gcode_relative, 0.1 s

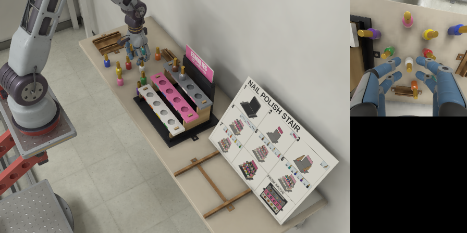R 744 86 92, 0 -1 -100, -15 99 -1, 30, tips 18 -23 147, 18 24 147, -18 24 147, -18 -24 146. Base. Camera 186 -1072 1215, 35 54 -77, 84 -54 1

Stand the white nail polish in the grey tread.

G91 G1 X0.6 Y0.9 Z-7.9 A0.0 B0.0 C0.0 S21.0
